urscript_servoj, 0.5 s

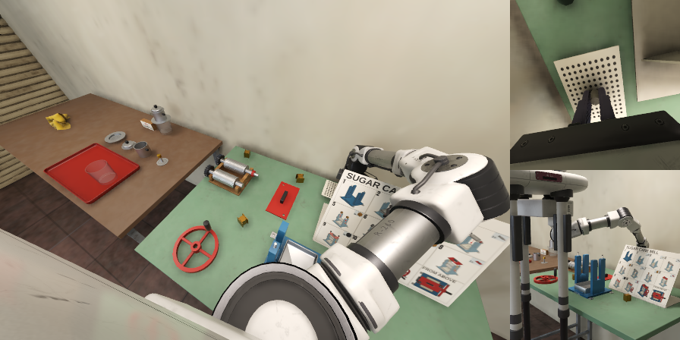R joints 44 109 -137 75 -53 54 -69, 810 -201 31, 0 0 -100, -98 19 0, 15. Torso joints 680. Base. Camera 245 25 671, 64 22 -73, 32 -95 0
servoj([0.7734, 1.8958, -2.3936, 1.3157, -0.9311, 0.9354, -1.1991])
rq_move(221)
set_torso([0.680])
set_base([0.000, 0.000, 0.0000])

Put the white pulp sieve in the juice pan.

servoj([0.9124, 1.9171, -2.0981, 1.3604, -1.0872, 1.1661, -1.1298])
rq_move(254)
